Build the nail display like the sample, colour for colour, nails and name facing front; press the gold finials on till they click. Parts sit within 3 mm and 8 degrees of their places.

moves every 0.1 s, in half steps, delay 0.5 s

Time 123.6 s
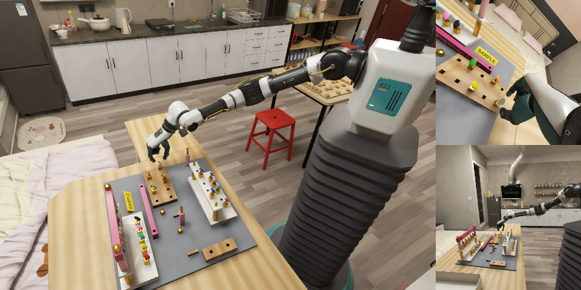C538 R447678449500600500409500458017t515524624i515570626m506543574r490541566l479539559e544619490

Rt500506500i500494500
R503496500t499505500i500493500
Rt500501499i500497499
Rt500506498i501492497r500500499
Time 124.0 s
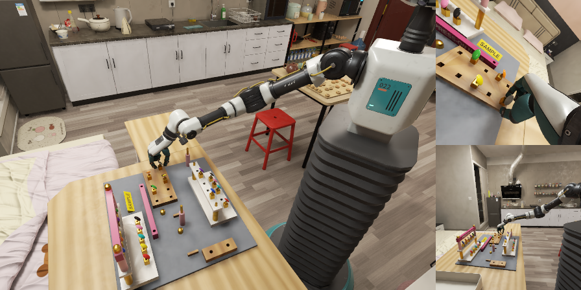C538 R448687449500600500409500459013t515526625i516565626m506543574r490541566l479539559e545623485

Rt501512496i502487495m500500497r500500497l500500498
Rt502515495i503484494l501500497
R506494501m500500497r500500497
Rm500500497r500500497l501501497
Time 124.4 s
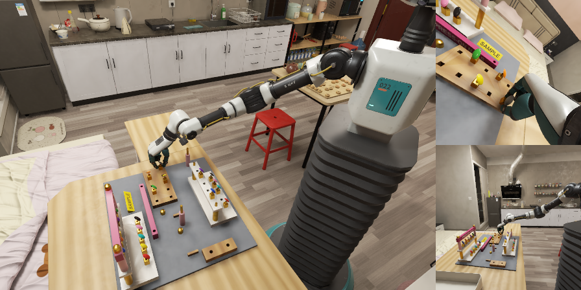C538 R448688449500600500409500459005t515532625i516561626m506543574r490541566l479539559e545623485

R506494501t501513496m500500497r500500497
Rm500500497r500500497l500500498
Rm500500497r500500497l500500498
hold
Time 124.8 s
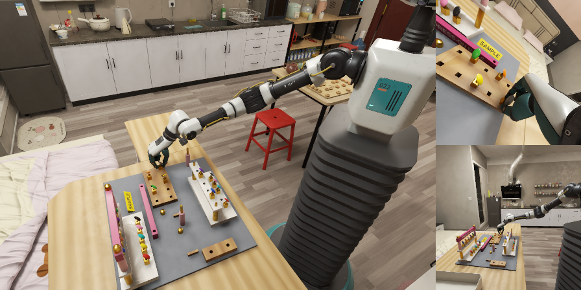C538 R447688449500600500409500459003t515533624i516559626m506543572r490540564l479539558e545623485

R506490501m500500497r500501498l500501498
R506476501
R506452501
R506422501m500501498r500501498l500501499
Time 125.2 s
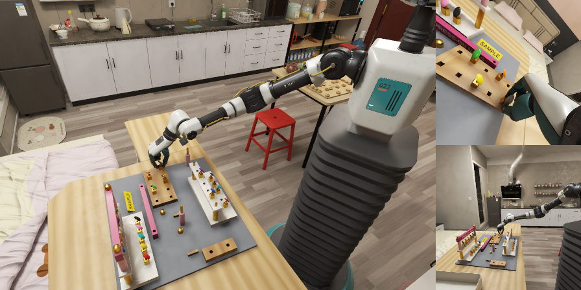C538 R447688449500600500409500459003t515534624i516559626m507543568r490540560l479540554e545623485

R505400493
R508394478
R514406450r499501499
R523428423
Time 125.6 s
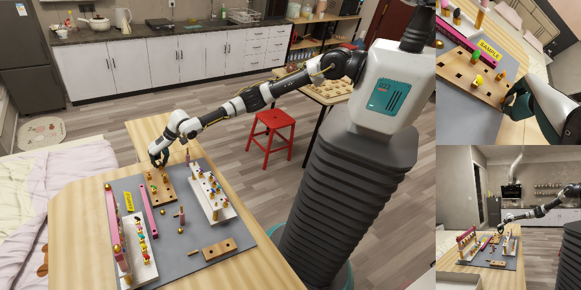C538 R448687449500600500409500459003t515534624i516559626m507544565r490541558l479540552e545622486

R536454400
R551478390500498500500
R569490394
R583496408500498500500
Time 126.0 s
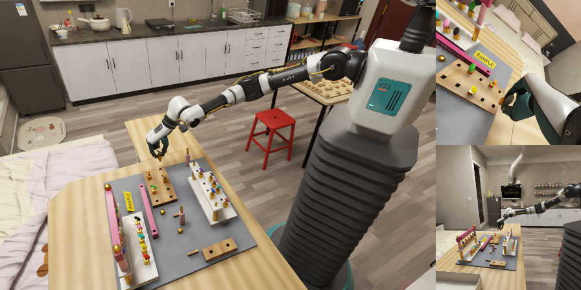C538 R448669448500600500409500459003t515533624i516559626m507545563r490542556l478541551e542613495

R598496427
R609498447500498500500
R617498463
R622498480
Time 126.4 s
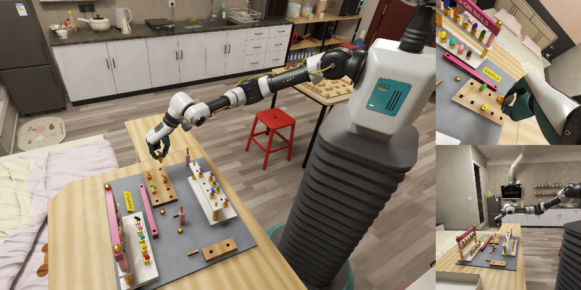C538 R454659430500600500409500459003t515533624i516559626m507545563r490543556l478541551e542618487

R611498491
R590500500500498497500
R558506502
R527512502
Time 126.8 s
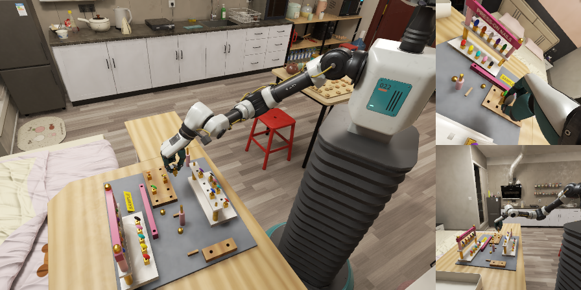C538 R472659414499600500409500458003t515533624i516559626m507545563r490543556l478541551e549628483

R510514500
hold
hold
hold
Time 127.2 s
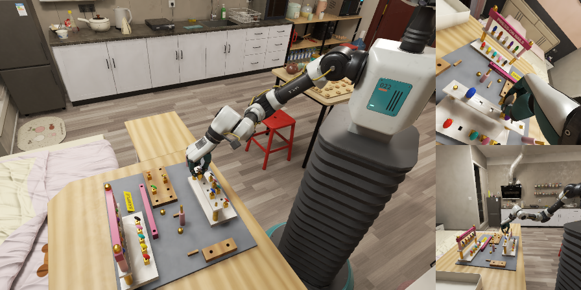C538 R493659411499600500410499457003t515533624i516559626m507545563r490543556l478541551e556633488

hold
hold
R500498497t502513496r500501500
R499498496
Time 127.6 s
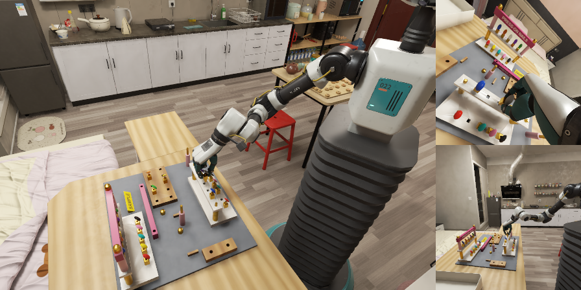C538 R497662412500600500410500457003t515533624i516559626m507545563r490543556l478541551e559635490

hold
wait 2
R502498499
R502500499500500503500
R500502500498500504500
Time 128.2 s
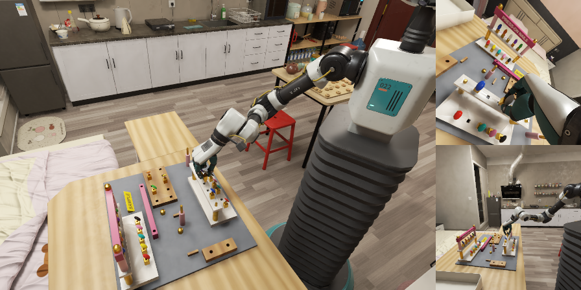C538 R497662411500600500410500457003t516533624i516559626m507545563r490543556l478541551e559635489

R501504502498500504500
R501504502498500504500
R503504500
R502502499
R500504497
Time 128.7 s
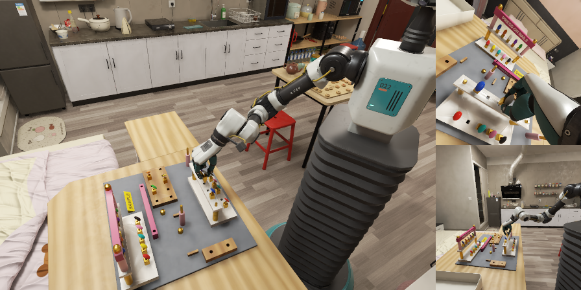C538 R496662411499600500410499457003t516533624i516559626m507545563r490543556l478541551e559635489

R502508499
R502510499
R502510499
R502510499
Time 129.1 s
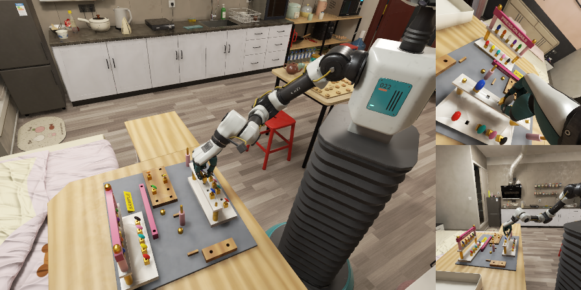C538 R496663412497600499410497457003t516533624i516559626m507545563r490543556l478541551e560635490

R503508498
R502510499
R502508499
R502506499
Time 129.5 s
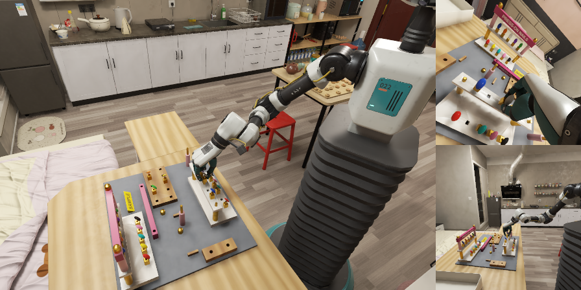C538 R496665412497600499410497457003t516533624i516559626m507545563r490543556l478541551e561636490

hold
hold
R502498499
hold
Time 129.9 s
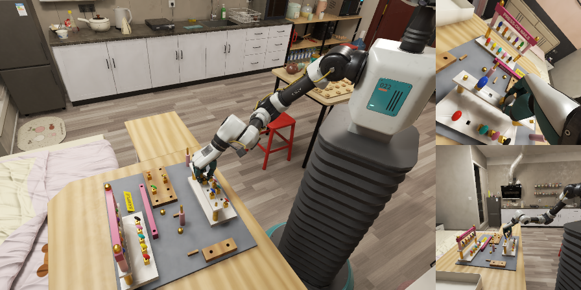C538 R496668412497600499410497457003t516533624i516559626m507545563r490543556l478541551e562638489

hold
hold
hold
hold
Rt501507498i501491497
